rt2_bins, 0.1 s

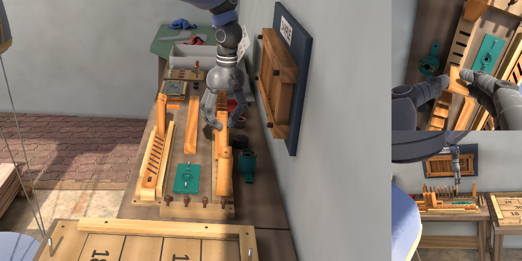R 946 -206 166, 0 0 -100, -96 -27 -1, 22, tips 0 -23 175, 15 13 175, -15 28 178. Base. Camera 910 -1468 698, -3 91 -41, 100 5 4

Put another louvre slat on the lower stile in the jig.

0 114 129 133 129 128 121 244 128 128 128 128 128 128 128 127 128 128 128 128
